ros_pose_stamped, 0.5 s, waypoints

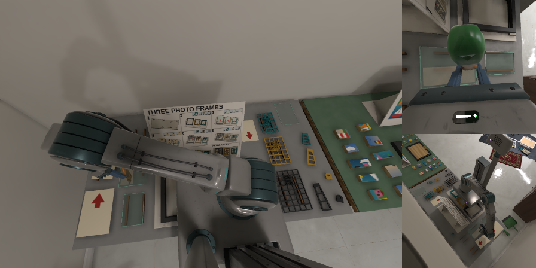R 212 459 85, -19 -48 -85, -97 -6 25, 35. Base. Head -6 62. Camera -13 144 797, 47 -5 -88, -10 -99 0
pose: {position: {x: 0.2124, y: 0.4589, z: 0.0849}, orientation: {x: 0.723, y: -0.635, z: 0.091, w: 0.255}}
gripper: {position: 0.0346}
base: {forward: 0.0000, left: 0.0000, turn_left: 0.000}
head: {pan: -0.103, tilt: 1.083}

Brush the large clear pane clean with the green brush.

pose: {position: {x: 0.2378, y: 0.4601, z: 0.0797}, orientation: {x: 0.723, y: -0.635, z: 0.090, w: 0.255}}
gripper: {position: 0.0247}
base: {forward: 0.0004, left: 0.0000, turn_left: 0.000}
head: {pan: -0.111, tilt: 1.079}
